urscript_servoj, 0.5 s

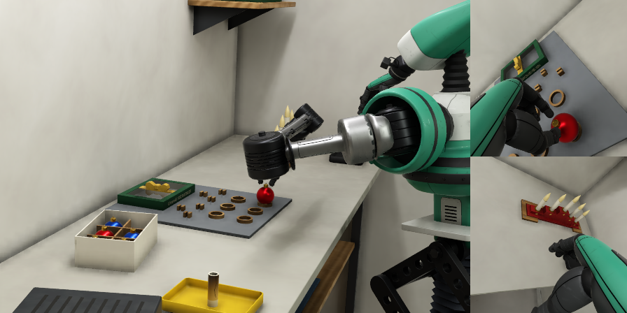R joints -3 124 25 124 95 -55 54, 471 -239 236, 0 0 -100, 100 0 0, 96, tips 15 -12 123, 21 106 124, 4 106 125, -13 107 122, -28 104 102. L joints 75 53 -72 124 39 -99 89, 492 189 81, 4 3 -100, -88 -47 -5, 8, tips 15 -31 124, 15 -63 126, 6 -44 74, -10 -41 66, -21 -39 60. Torso joints 236. Base. Camera -927 1533 609, 74 -64 -23, -65 -76 4
servoj([-0.0547, 2.1727, 0.4372, 2.1673, 1.6552, -0.9578, 0.9417]) # right
rq_move(0) # right
set_thumb([0.015, -0.012, 0.123]) # right
set_index([0.021, 0.106, 0.124]) # right
set_middle([0.004, 0.106, 0.125]) # right
set_ring([-0.013, 0.107, 0.122]) # right
set_little([-0.028, 0.104, 0.102]) # right
servoj([1.3117, 0.9332, -1.2539, 2.1613, 0.6737, -1.7293, 1.5620]) # left
rq_move(235) # left
set_thumb([0.015, -0.031, 0.124]) # left
set_index([0.015, -0.063, 0.126]) # left
set_middle([0.006, -0.044, 0.074]) # left
set_ring([-0.010, -0.041, 0.066]) # left
set_little([-0.021, -0.039, 0.060]) # left
set_torso([0.236])
set_base([0.000, 0.000, 0.0000])

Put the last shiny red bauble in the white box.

servoj([-0.0574, 2.1746, 0.4385, 2.1654, 1.6559, -0.9568, 0.9416]) # right
servoj([1.2933, 0.9342, -1.2657, 2.1512, 0.6503, -1.7071, 1.5672]) # left
rq_move(255) # left
set_thumb([0.015, -0.032, 0.124]) # left
set_index([0.017, -0.053, 0.126]) # left
set_base([0.000, 0.000, 0.0001])
